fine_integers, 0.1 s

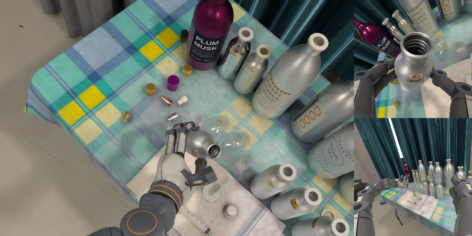R 490 -403 394, 78 63 -7, 60 -77 -21, 126, tips 0 -75 146, 12 74 147, -12 74 147. L 802 21 151, 83 25 -50, -12 -79 -60, 48, tips 0 33 145, 12 -32 147, -12 -34 147. Camera 575 -61 830, 32 20 -93, 71 -70 10
48961,-40273,39404,-18946,-4566,-16406,12610,0,-7487,14559,1152,7361,14675,-1152,7361,14675,80153,2057,15107,-22931,5490,-11656,4822,0,3254,14522,1152,-3178,14665,-1151,-3378,14668

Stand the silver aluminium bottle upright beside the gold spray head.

48959,-40270,39405,-18948,-4576,-16414,12610,0,-7487,14559,1151,7360,14675,-1152,7360,14675,80229,3312,15810,-24483,4897,-12271,3322,0,894,13749,1152,-1187,14165,-1151,-1394,14245
